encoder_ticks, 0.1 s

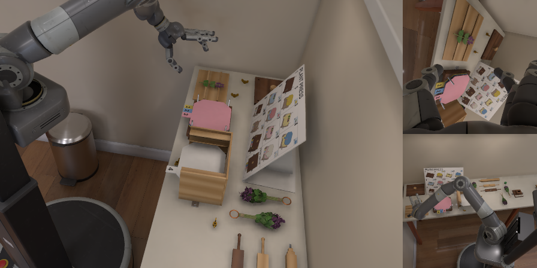R joints 38 60 52 99 98 -80 -49, 725 -163 184, 36 -56 -75, 57 -50 65, 118, tips 0 -74 176, 30 125 157, 0 67 179, -30 125 157. Torso joints 856. Base. Camera -351 -797 1006, 62 32 -71, 53 -85 9
2481,2734,2640,3171,3162,1141,1494,118,0,-74,176,30,125,157,0,67,179,-30,125,157,856,0,0,2048

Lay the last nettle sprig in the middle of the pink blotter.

2514,2752,2675,3163,3158,1187,1354,102,0,-66,176,30,124,157,0,56,179,-30,125,157,857,0,0,2048
